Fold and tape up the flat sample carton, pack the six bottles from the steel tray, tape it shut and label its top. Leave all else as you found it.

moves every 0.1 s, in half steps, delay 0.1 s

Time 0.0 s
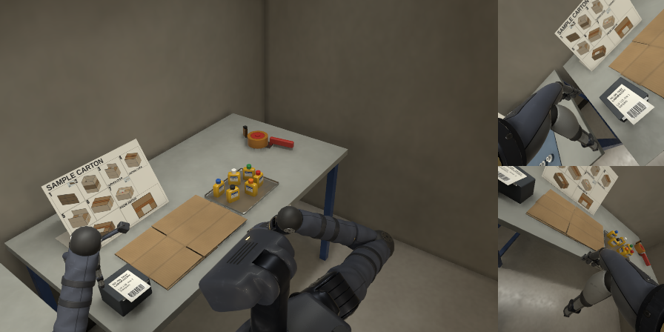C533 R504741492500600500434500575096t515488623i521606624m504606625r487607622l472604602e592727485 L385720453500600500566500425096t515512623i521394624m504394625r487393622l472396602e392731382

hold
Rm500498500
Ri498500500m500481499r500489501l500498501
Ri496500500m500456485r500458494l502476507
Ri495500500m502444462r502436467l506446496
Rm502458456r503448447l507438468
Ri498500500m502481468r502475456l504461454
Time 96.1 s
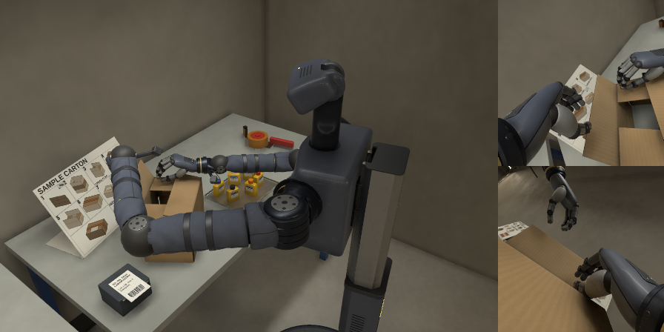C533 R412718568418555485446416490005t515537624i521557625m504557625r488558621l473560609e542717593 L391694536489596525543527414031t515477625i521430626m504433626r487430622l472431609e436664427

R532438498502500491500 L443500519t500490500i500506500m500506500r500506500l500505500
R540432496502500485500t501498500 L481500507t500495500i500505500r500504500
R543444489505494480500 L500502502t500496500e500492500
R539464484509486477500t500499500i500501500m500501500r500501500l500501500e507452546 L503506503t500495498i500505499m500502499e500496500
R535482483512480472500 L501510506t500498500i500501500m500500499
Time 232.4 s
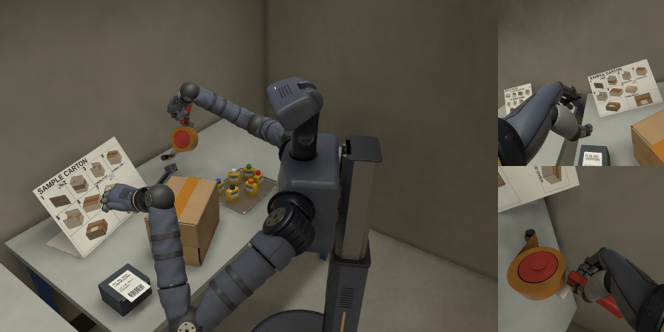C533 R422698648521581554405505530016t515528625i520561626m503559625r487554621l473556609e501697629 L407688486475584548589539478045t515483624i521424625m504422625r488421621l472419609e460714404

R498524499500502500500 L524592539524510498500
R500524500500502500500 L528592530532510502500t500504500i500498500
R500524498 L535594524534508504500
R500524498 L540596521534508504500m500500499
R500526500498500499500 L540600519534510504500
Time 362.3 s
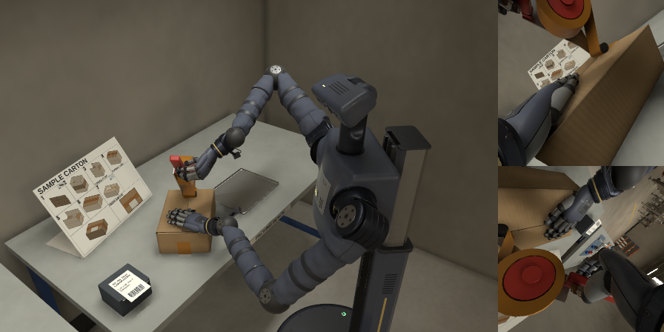C533 R434704555404520520494554416017t517527624i521558625m504559626r487560621l469560610e518646628 L439764543461588526575547453028t550395574i527357597m504347602r482356597l460377585e513740448

R500512442l501493498 Li499506506r500502502
R499512455r500495498l501493498 Lt499501500i500502502
R498510476494500500500t511542480l502492498 Lt498500500i500505505
Lt500501500i500503502
Rl502491497 Lt501500500i500502501r500501502
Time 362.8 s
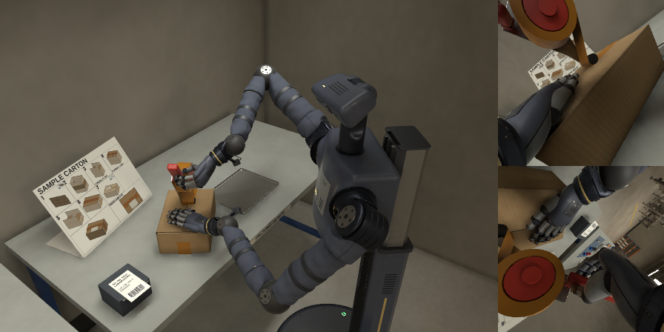C533 R435704545404520520494555417017t517527624i521557625m504559626r487560621l470560610e509643619 L439764543461588526575547453027t549394574i527357598m505347602r483356597l461377585e513740448

Rl503491497
L500504498
Rl504491497 L499474496i500503503
Rt511541480l504490497 L511456493t501501500
L536456489t504501500i500499500m500500499r500499499
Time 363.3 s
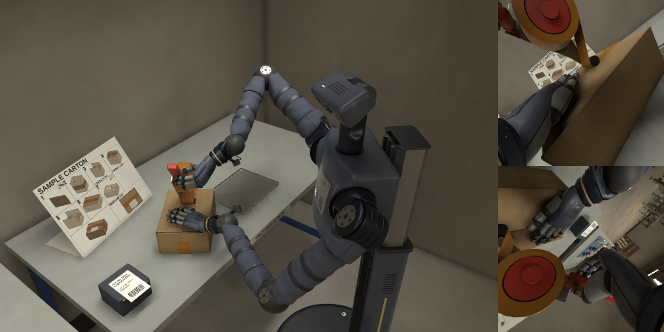C533 R434704545404520520494555416016t516527624i521557625m504559626r487560621l470560610e509643619 L439760542461589524576546453026t551394574i527359599m505348603r482357599l461377585e513740448

Rl504491497 L563474480498498499500t505501500i500497498m500499499
Rt510541481 L582488475497496497500e531524469
Rl505491497 L590498473497496497500i500499499e538526470
L592500473497496497500e544528470
Rl505491497 L575510477499496496500
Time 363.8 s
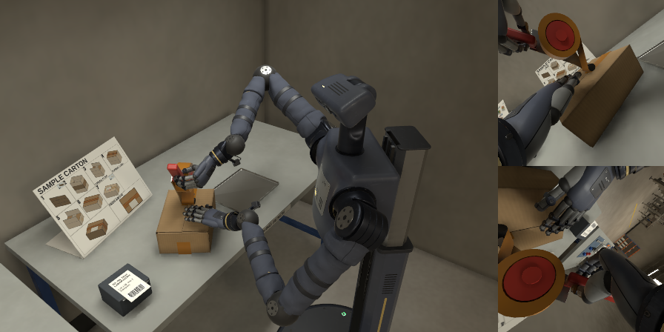C533 R434704545404520520494554416016t516527624i521557625m504559626r487560621l471561610e509643619 L459755536462590522577544454029t555396574i527357597m505347602r482356598l461377585e519744441

Rl504492497 L544528487
Rt510541481 L516542496
Rl504493497 L502550500
L500540500
L500520500
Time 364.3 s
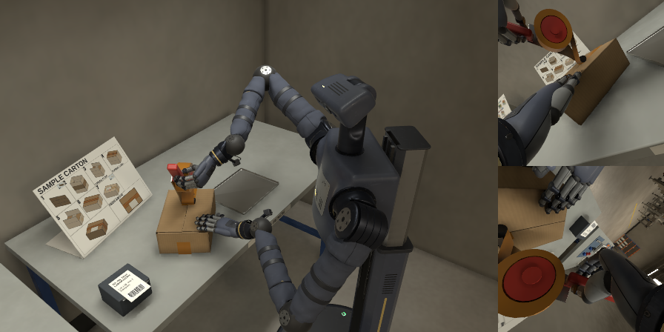C533 R435704545404520520494554416016t516527624i521558625m504559626r487560622l472561609e509643619 L467763534463590522578543455030t555396574i527356596m505346601r482355597l461377585e528749437

Rt509541481l504494498 Li500501500
Li500501501
Li500502502l499501501
R499508502 Lm500503503r500502503
R497508505496500499500l503495498 L499508502i500503503m500503504 B500500502
R497508505 L497508505i500503503m500504504r500503504 B499500504
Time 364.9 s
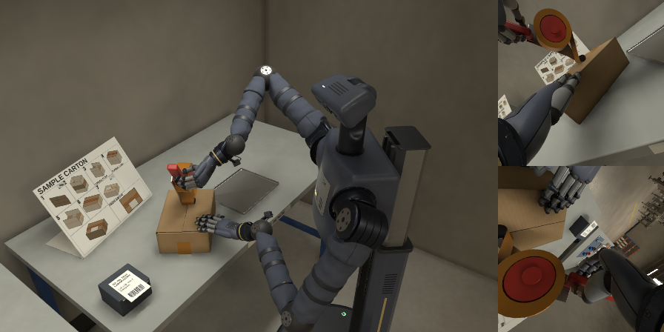C533 R435704545404520520494554416016t516527624i521558625m504559626r487561622l473561609e509643620 L467764534461590522578544456031t555396574i527355595m504345600r482354595l460377584e529749437

R497508505 L497508505497502495500m500504505r500502503 B498500506
R496508507496502499500 L497510505i500503504r500503504 B498500508
R496506509m500493497l502496498 L495510505499502496500l500501502 B498500511
R495506512496502501500 L494510508499502496500i500503504m499505505r500505506 B497500513
R496506516496504501500 L494510508499502494500i499503504r499506506 B496500514
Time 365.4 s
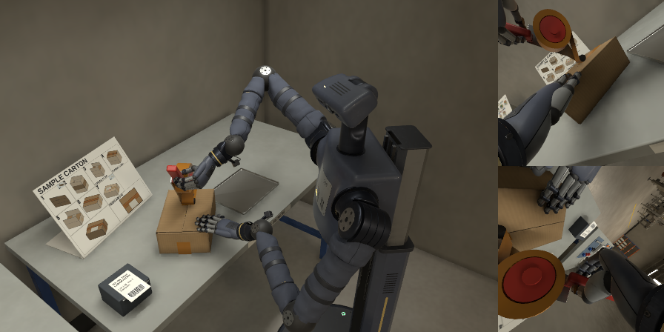C533 R434704544404520519495554416016t515527624i521558625m503560626r486561622l473562609e508643619 L467764533461590522578544456030t555396574i528356595m506345601r483354597l460377585e530749437

R497506521496504499500l501496499 L495510512499502494500m498505505r498506506l500501500 B496500516
R496504524496504499500 L496512516499504494500i498503504m497504505r497506505l500500499 B496500518
R496506526496506499500 L494512516499504494500m497505505r497503502l501500500e484492510 B496500519
R495506530496508499500 L492512517499504494500m497504505l500501501e483492513 B495500520
R496506534496508501500 L493512520499504494500r497503502l500498497e485494516 B495500521
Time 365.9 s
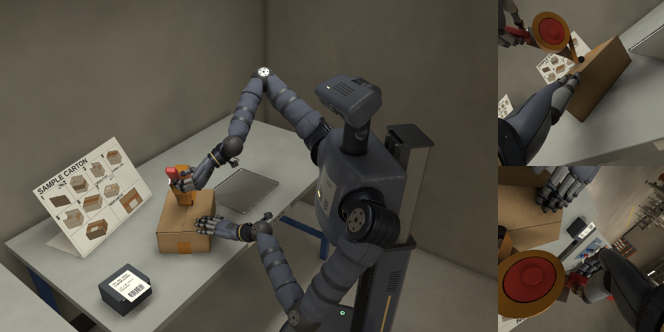C533 R433704541404520517496554416016t515528624i521558625m503560626r486561622l473563608e506644618 L467764531461590521578544456030t555396574i528356596m506346601r484355597l461379588e534748436

R497504536496508501500l500495499 L494512524499504494500i497503504r497502502e486494518 B494500522
R497506538496508499500 L492512525500504494500m496505506r497501501 B494500523
R498506540496508499500 L492512525500504494500i497504504m496505505l499497496 B494500524
R498504540496508499500 L492510527499504494500i497506506m496505505 B494500524
R496506542496510499500 L493510529499506494500m497504504 B494500524
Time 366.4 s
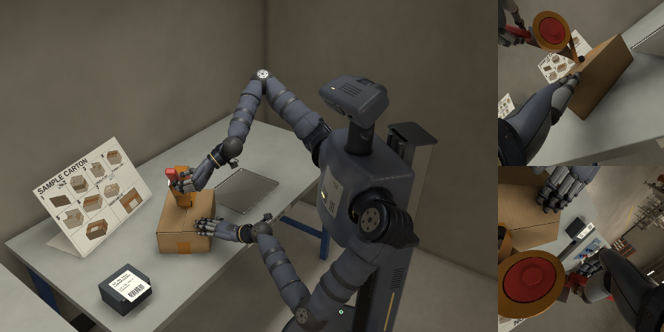C533 R433704539403520516497554416017t515528624i521558625m503560626r486562622l473563608e506647618 L466764530460589521579545457030t555396574i527356596m505346601r481355596l461380589e539746437

R497506546496510499500 L493510531499506494500i497503503m497505506r500501502 B494500524
R497506546498510500500m501492496r501493497l500495499 L493512531499506494500i497503503 B494500525
R497506546498510500500 L493512531500506494500m497506506r501502503 B494500524
R497506546496510499500 L493512529499506494500m497504504 B494500524
R497506546496510499500 L493510531499508494500i498504504r501503504 B494500523
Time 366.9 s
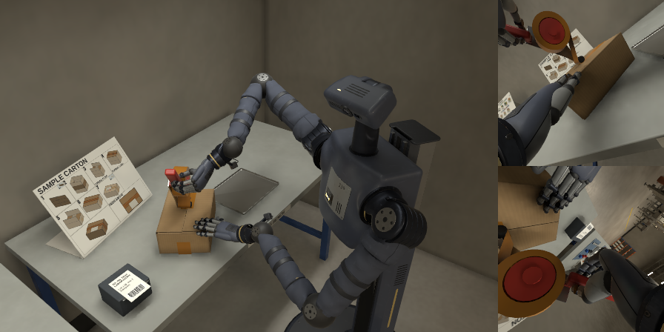C533 R433704539403520516498554416016t515528624i521558625m503560626r487561622l473562608e506651619 L466764529461590520579544458030t555396574i526356596m504346601r481355597l461380588e544744440

R499506546496510499500e532544535 L493512531499506494500m497506506 B495500523
R499506544496510499500e532550535 L493512531499506494500i498504505 B495500521
R497506544496510499500e531554533 L495512528499506494500i498505505r501502502 B495500520
R499506544498510499500t509540482l499494499 L495512528499506494500r501503503 B495500519
R498508542498508499500 L495512528499506494500i499504504m499505505 B496500518
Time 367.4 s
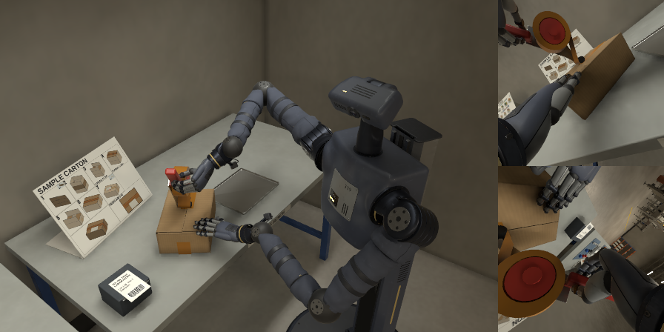C533 R433704539403520516497554416016t515528624i521558625m503560626r487561621l473562608e507661622 L466764529460589520579545458029t555396574i526357597m503347602r482355598l460379588e548742442

R499508537496508499500 L496512526499506494500m499505505r501502502e481488513 B496500516
R499508537496508499500 L498514525499506494500i500503504 B496500514
R499510535496508499500t508540482m501491497r501494498l500493499 L498512525499506494500m500505505 B497500512
R500510533498508499500 L498512525499506494500i500504505r502502502 B497500510
R499510529498506499500 L500512523i501504504m501505506 B498500509
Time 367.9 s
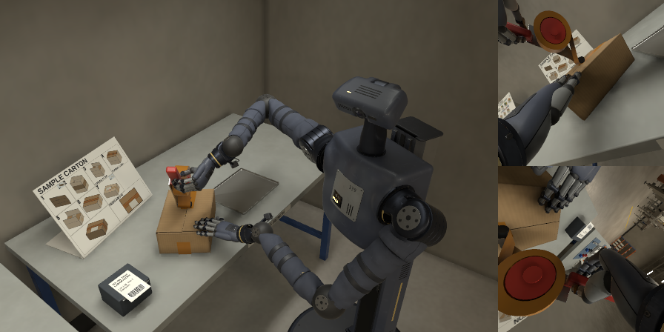C533 R434704540403519516497554416016t515528624i521558625m503560626r487561621l472561609e510675624 L466764530460589521579545458029t555396574i525357597m502347602r481355597l460379588e551740444

R499510527498506499500l501493498 L501512520496506493500m503504505 B498500507
R498510525495506497500 L501512518i503503504m503505506r502502502 B499500504
R499510521 L501512518497506495500m504505505 B499500502
R499512519498504499500 L502512518i504503504m505505505
R500512515498504499500 L501512512i503503503r502502503l500501501
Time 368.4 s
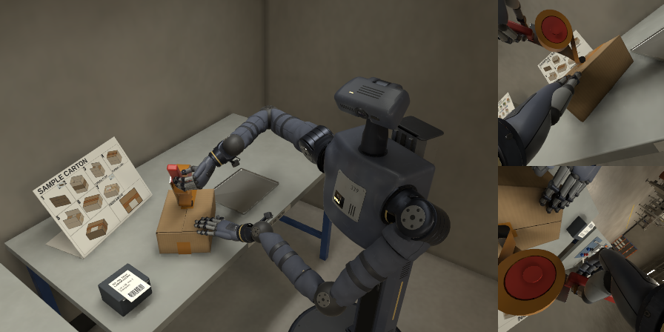C533 R434704542404520517496554416016t516527624i521558625m504559626r487561621l472560609e513687625 L467764532460589522578545458029t555396574i525357597m501347602r482356598l460379588e552739446

R499510511e511530501 L501512510i503503503m505504505l500498497
Re509524502 Li503502502m505504505
R498510507 Li503503502r501501502l500497495
R498512507m500491496l502493498 Li503502502
Li503503503m504504504r501501501l500497495
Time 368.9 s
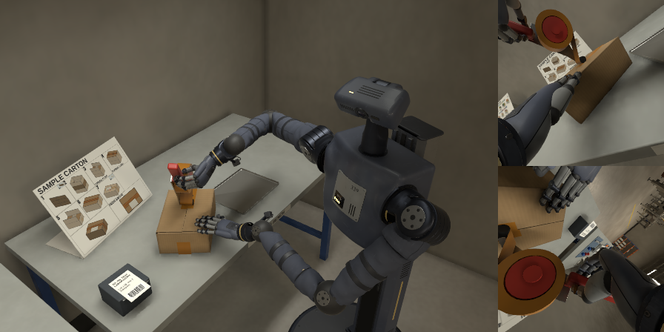C533 R435704544404519519495554416016t516527624i521558625m504559626r487560621l472560609e514690625 L467764533460589522578546458029t555396574i527357597m504347602r483355598l460379588e552740447

hold
Lr501502502l500497495
R497510503 L501512504i501503503l501498495
R497502503500500500500e500508498 L499502502500500500500r501501500l501500499
Re500526494 Li501502502l500500499
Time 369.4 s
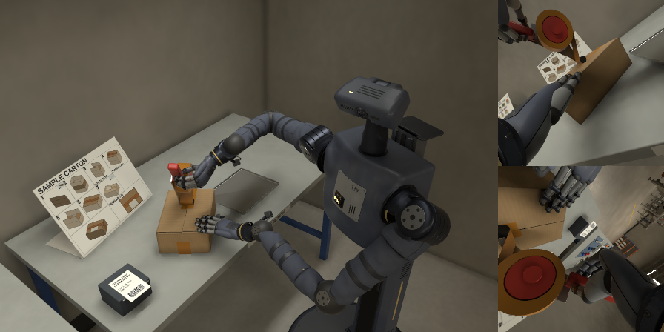C533 R435704544404519519494554416016t516527624i521558625m503559626r487560621l472560609e514690625 L467764533460589522578546458028t555396574i528357598m506347603r483356599l460377585e552740447

Re504550491 Li500501501m501502502l499500501
Rt506540482i500488496e504564484 L500504500m500501501
Re503572479 Li499500500m499501501r500499498
Re504576474 Lm499500500r500499497
Re503570472 Li499500500m499500500r500498496
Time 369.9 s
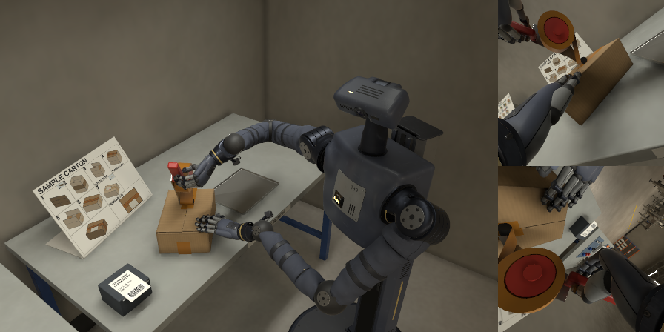C533 R435703545404519519495555417016t516528624i521558625m503559626r487560621l472560609e514701622 L467763533459588523578547458027t555396574i528358599m507349604r483357600l460377585e552740447

Li499500500m499500500r500497495
Li499499499m499500500r500497494
Lm499500500r500496493
Lm499500500r500495492
Rt505540482m501491495l502494498 Lm498500500r500495491
R499504494 Li499500500r500498496
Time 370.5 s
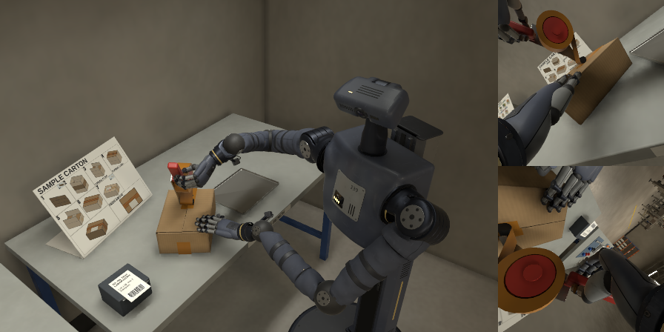C533 R435703545404519519495555417016t516528624i522558626m503559626r487560621l472560609e513709618 L467764533460589523578546458029t555396574i527357597m505347602r483354597l460377585e552740447

R499506471500500498500e477496489 Lr500499499
R498508451501498498500e457492476
R497508439501496498500e451504463
R498506436499496496500e452524450
R499506438499498496500
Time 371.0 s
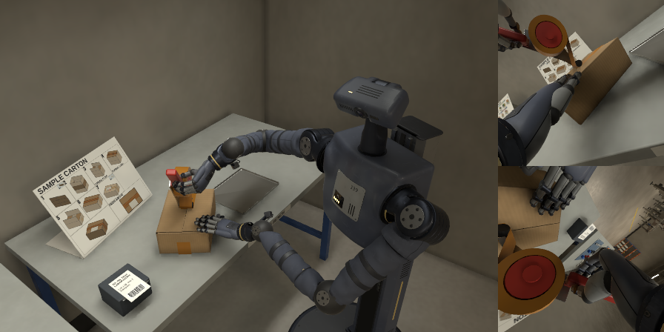C533 R434704536404520518497558418016t516527624i522558625m503559626r487560621l473560609e505708614 L467764533460589522578546458029t555396574i526357597m504347602r483353595l460377585e552740447

R499506438501498498500 Li501500500
R499506440502498500500 Lm500500501
R500508444502498500500
R501508448502500500500
R501508448500500500500 Lm501503503
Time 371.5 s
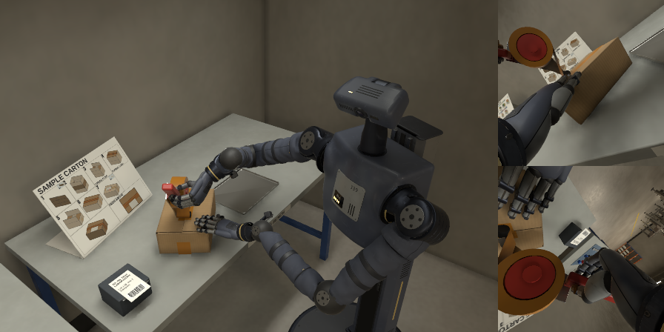C533 R434706520404521517499561421016t516527624i522558625m503559626r487560621l473560609e493715596 L467764533460589522578546458030t555396574i527356596m504346602r483352595l460377585e552740447

R499508447500500500500t504540482m501491496l501494498 Lm501504504
R499508447502500500500 Lm501503503
R501506446502500500500 Lm501500499
R502506450500500502500 L500502500
R501504471
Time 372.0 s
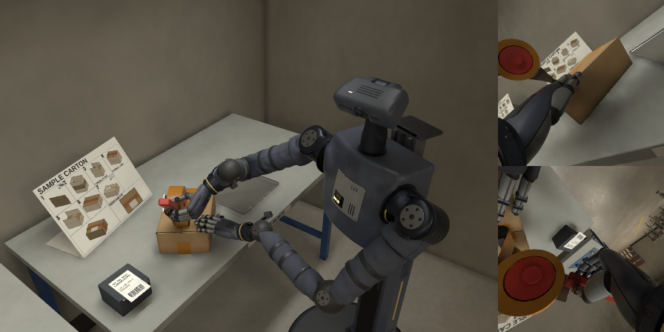C533 R434707506404520519499565424016t515527624i522558625m504559626r487561621l473561608e487719580 L466764533460589522578546458029t555396574i527356596m504347602r483352595l460377585e552740447

R500502492498500500500 Lm500501501
hold
Li499501501
R500500500500498498500
R500498502513496495500
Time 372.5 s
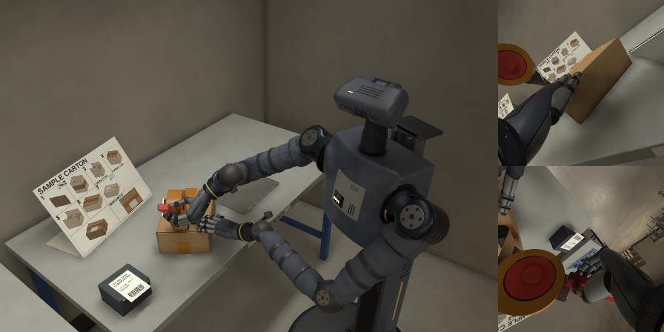C533 R435707502404519519498566425016t515527624i522558625m504559626r487561621l473561608e485720576 L467764533460589522578546458029t555396574i527356596m504346601r483352595l460377585e552740447

R500496502525492494500 Lm500501502
R500496502533490492500i498486495l501495499
R500494502535490491500t502538482i498484493m501490495 Li500501501
R500488498533490492500t501536483i499481492m501489495
R501480489529490493500t499534483i500478491r501497499l501497499 Li500501502
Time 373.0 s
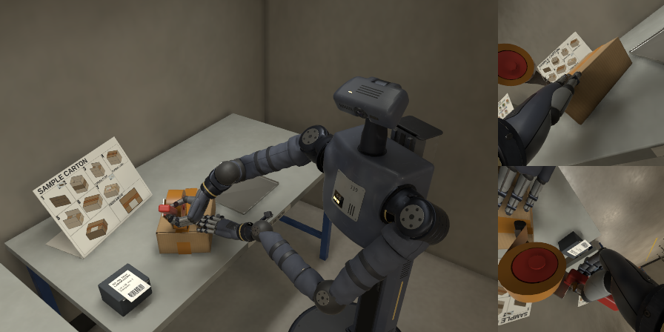C533 R435707503404521517508582443015t520532624i520563627m504560626r487558621l473557608e481714572 L466764533460589522578546458029t555396574i527357596m504346602r483352595l460377585e552740447

R501464473520494497500t497533483i500475490m501487493r501497499l499502501
R501456463512498499500
R501468473 Li500500501
Rt490532485m500489495
hold
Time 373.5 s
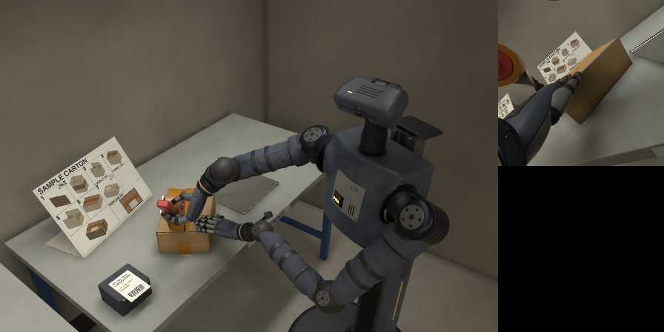C533 R435699496404522516513589457013t526535623i522566627m504559625r488555620l472557608e476707561 L466764533460589523578546458029t555396574i527356597m505346602r483352595l460377585e552740447

R500498502t489532484i498473489
R502496500502500501500 Li500501501
Rt488532484 Li501500500
R501498498 Li501501500
R502502491504498499500t487532484m502489494 Li500500499
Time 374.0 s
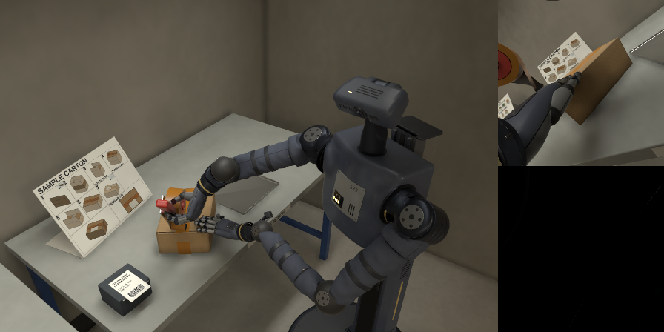C533 R435699497404521516513589457013t525535623i521566627m503559625r488555620l472558608e476707561 L466764533460589523578546458029t555396574i527357598m504347602r483352595l460377585e552740447

R507504480504496501500t486531484r500499500 Li500500499
R512506466506492500500e494490485 Lm500501500
R515508455508490500500t485532484e489480482 Li501499498
R521512445508486500500t486532484r500497499e488472476 Li501499497
R527516435508484500500e488468468 Li501499497m500502501
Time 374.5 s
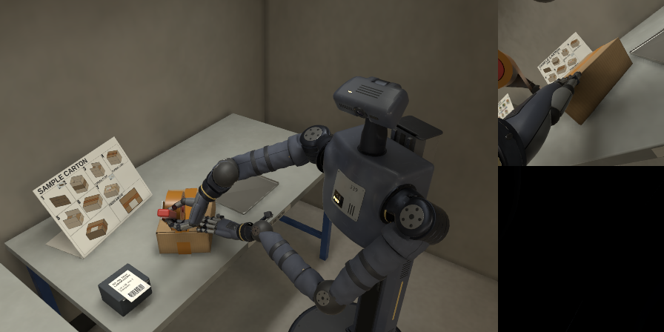C533 R437701490403521512515591461014t523534623i522565627m505560626r488556620l472558608e475705557 L466764533460589523578546458028t555396574i527357598m504347602r483352595l460377585e552740447

R530520431511484501500e487462464 Li501499496m500502502
R532526430513484501500e488456460 Li501498495
R534530431515484502500e489452457 Li501498495m500501501
R536534437515486502500e491446457 Li500499499m500501502
R534536446515490502500e493440456
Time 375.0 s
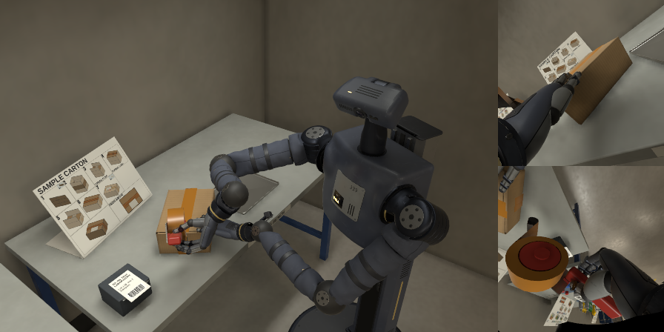C533 R445707471402519499518594472014t522533624i522565627m505560625r488555620l472558608e472695548 L466764533460589522578546458029t555396574i528355593m504347601r483352595l460377585e552740447

R526538456515494502500e496436458 Li499501503
R517538469515498502500e499430457 Li499502503
R506536482515502502500e502428458 Lm500501502
R493530496517506504500i498474490m500489495r501497499e507428463
R484524508517510502500e512426464
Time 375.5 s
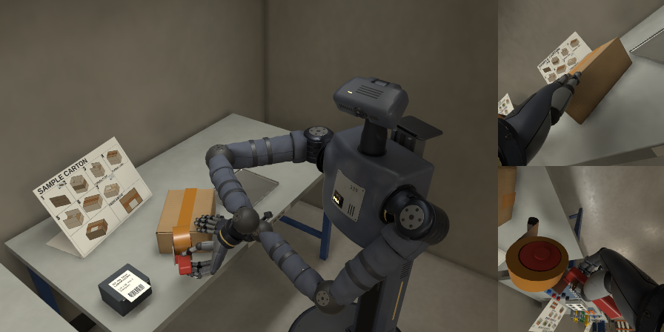C533 R450718461401516498516597485014t522533624i522565627m505560625r488555620l472558608e471678536 L466764533460589522578546458029t555396574i527356596m504346602r483352595l460377585e552740447

R473516517515514502500e513428472 Lm500501501
R465506523515516502500i501473489e516430475 Li500501501m500500499
R462498528513518501500e517438479 Li500500501m500500499
R462490528513516501500t488532484i503472489e516448483 Li500501501m500502502
R464486528510514499500i505471488m501489495e515456488 Li500501501
